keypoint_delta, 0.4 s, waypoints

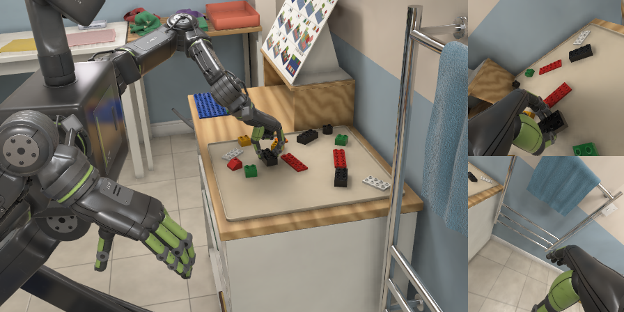R -152 436 535, 0 100 0, 100 0 0, 96, tips 15 -12 123, 21 106 124, 4 106 125, -13 107 122, -28 104 102. L 52 643 1220, -1 100 1, -94 -1 -33, 25, tips 15 -27 124, 23 -67 126, 6 -67 125, -10 -40 61, -21 -40 55. Base. Camera 679, -3 47 88, 100 6 0

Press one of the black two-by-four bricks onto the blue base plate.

L490440540514500505486500495t505460481i497524491m500519491r500500497l500500497 B500500500
